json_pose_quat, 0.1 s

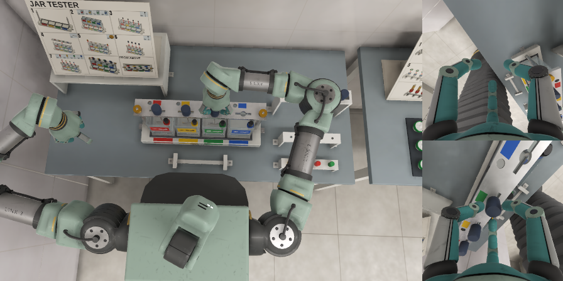R 452 -54 266, 1 1 -100, -100 -3 -1, 38, tips 0 -25 147, 24 14 146, -23 14 147. L 331 393 300, 0 -1 -100, 100 -2 0, 47, tips 0 31 147, 27 -16 147, -27 -16 147. Base. Camera 80 -44 1283, 24 0 -97, 3 -100 0
{"right": {"position": [0.452, -0.054, 0.266], "rotation": [0.004, -0.717, 0.698, 0.000], "gripper": 0.038, "thumb": [0.000, -0.025, 0.147], "index": [0.024, 0.014, 0.146], "middle": [-0.023, 0.014, 0.147]}, "left": {"position": [0.331, 0.393, 0.300], "rotation": [0.003, 0.713, 0.701, -0.002], "gripper": 0.047, "thumb": [0.000, 0.031, 0.147], "index": [0.027, -0.016, 0.147], "middle": [-0.027, -0.016, 0.147]}, "base": [0.000, 0.000, 0.000]}

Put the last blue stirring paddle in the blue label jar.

{"right": {"position": [0.451, -0.093, 0.293], "gripper": 0.049, "thumb": [0.000, -0.032, 0.147], "index": [0.028, 0.016, 0.146], "middle": [-0.028, 0.016, 0.147]}, "left": {"position": [0.330, 0.393, 0.300]}}
